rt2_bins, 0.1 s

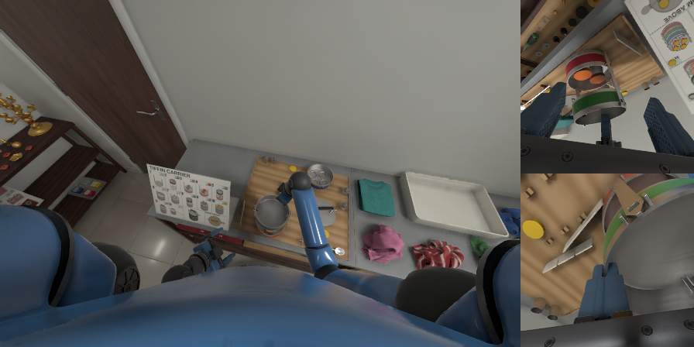R 455 -74 185, 14 18 -97, -81 58 0, 4. L 233 148 241, 59 -32 -74, 76 52 38, 94. Base. Camera 100 5 940, 55 4 -84, 7 -100 0

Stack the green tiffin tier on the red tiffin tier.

0 128 128 116 128 128 128 255 128 128 128 128 128 128 0 128 128 128
